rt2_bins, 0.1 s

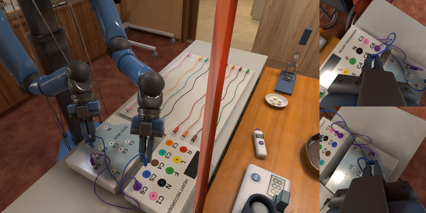R 547 -124 125, 50 -27 -82, -49 -87 0, 12. L 736 -33 134, 37 -44 -82, -76 -65 0, 12. Base. Camera 1061 -246 677, -58 48 -66, 65 76 -1

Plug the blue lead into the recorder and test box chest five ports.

0 128 128 125 128 128 128 255 128 128 126 128 128 128 255 128 128 128
